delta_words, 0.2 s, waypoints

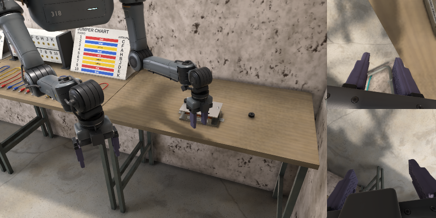R -205 555 603, 0 100 0, -90 0 -43, 94. L 129 670 920, 1 100 0, 89 0 46, 42. Base. Camera 775, -1 55 84, 100 3 0

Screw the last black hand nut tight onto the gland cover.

R right 0 tipaway 0 L right 0 tipaway 0 B500499501
